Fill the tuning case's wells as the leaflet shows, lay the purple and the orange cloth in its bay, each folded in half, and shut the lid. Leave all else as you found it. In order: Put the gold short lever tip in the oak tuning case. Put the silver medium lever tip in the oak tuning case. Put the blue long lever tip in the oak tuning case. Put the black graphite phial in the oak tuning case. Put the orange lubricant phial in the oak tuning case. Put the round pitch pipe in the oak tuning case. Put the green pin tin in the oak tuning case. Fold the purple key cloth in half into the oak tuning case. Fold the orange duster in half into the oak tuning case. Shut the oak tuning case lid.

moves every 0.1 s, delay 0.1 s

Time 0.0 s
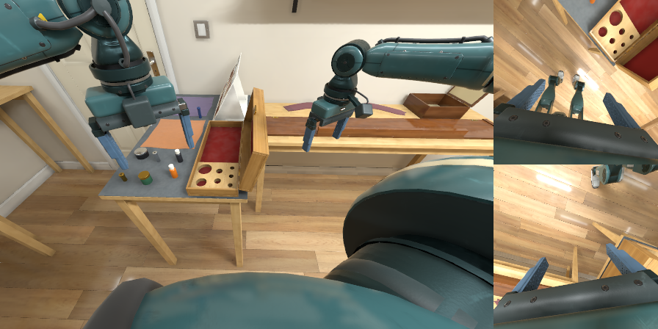C544 R552582355500600499414499450110e608521304 L458559315499600500587500550110e403520265

hold
R500497500 L500497500
R500490500e500491500 L500490500e500491500
R500482500e500482500 L500482500e500482500
R500479500e500478500 L500479500e500478500
R500480500e500480500 L500481500e500480500
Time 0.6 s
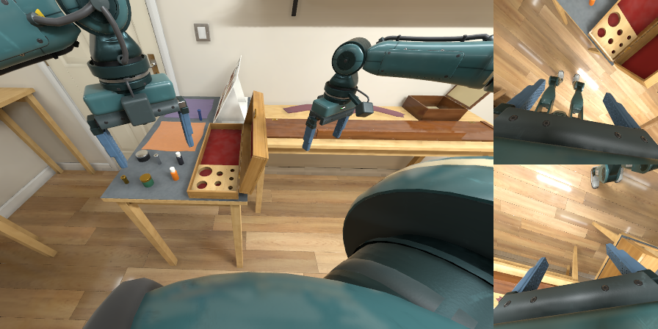C544 R552582355499600500414499450110e608521304 L457558315499600500587500550110e404520265

R500485500e500483500 L500485500e499484500
hold
L500499500
hold
hold
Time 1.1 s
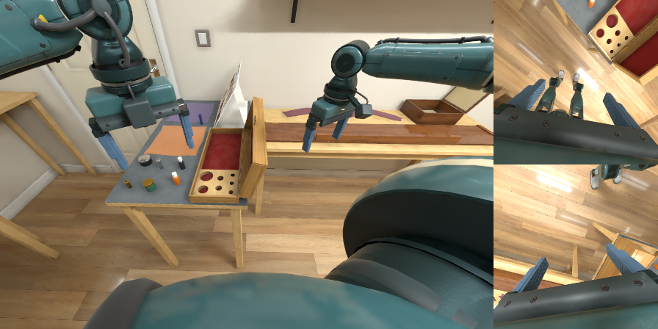C544 R552582355500600499414499450110e608521304 L457559315499600500587501550110e403520265

hold
R501498492500487500500
R501496483500473500500
R501495480500468500500e510514490
R502496480500468500500e507498488
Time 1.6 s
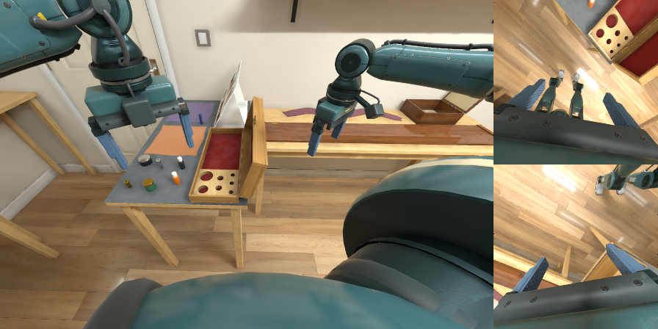C544 R553581350499600500429499429110e610525302 L457558315499600500587500550110e403520265

R502496480500468499500
R501496480500468499500
R501496480500468500500
R501495481500468500500
R502495480500469500500
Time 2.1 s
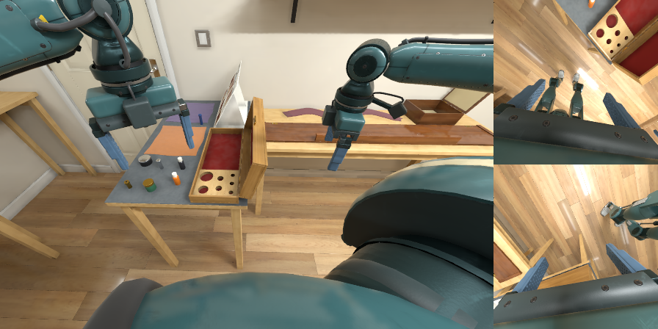C544 R554579338500600500489500401110e614519293 L457559315499600500587500550110e403520265

R502496482500471500500
R501498489500482500500
R500500496499494500500
R500500500
hold
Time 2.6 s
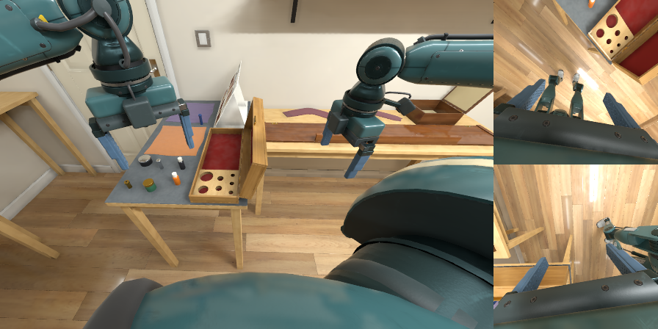C544 R554578333500600500517500401110e615516289 L457559315499600500587500550110e403520265

hold
B505502505
B513506513
B522511522
B530516531
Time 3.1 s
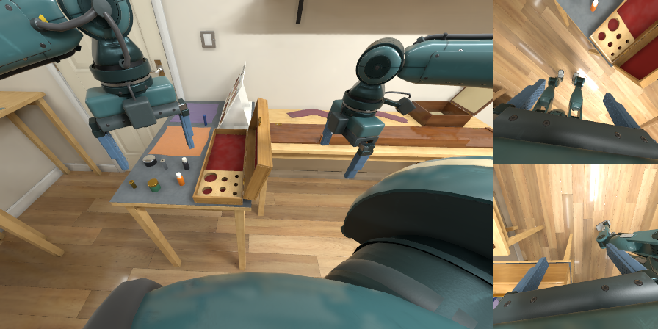C544 R554578333499600500517500401110e615516288 L457559315499600500587501550110e404520265

B537521540
B544525547
B549527552
B553529556
B556532560
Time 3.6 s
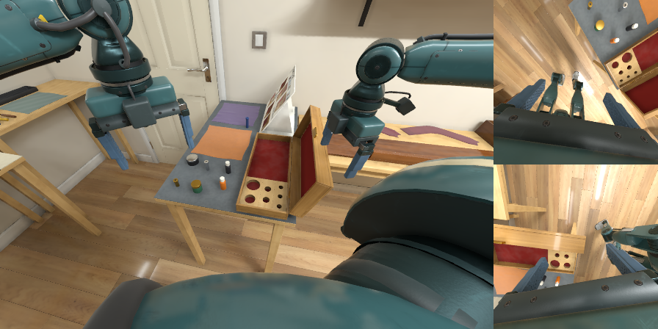C544 R554578333500600500517500401110e614516289 L457559315499600500587501550110e403520265

B559533562
B559533562
B557533561
B555532559
B552529555
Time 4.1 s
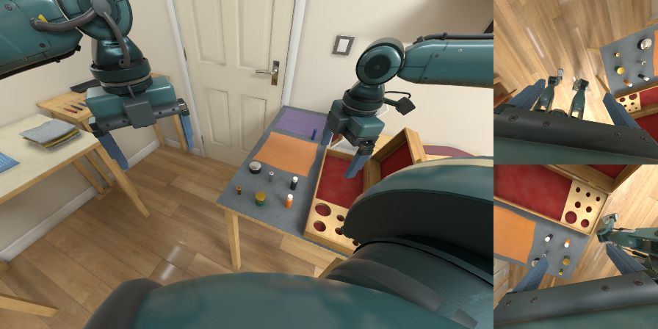C544 R554578333500600499517500401110e615516289 L457559315500600500587500550110e403520265

B547526550
B541523544
B534519537
B527514528
B519509519
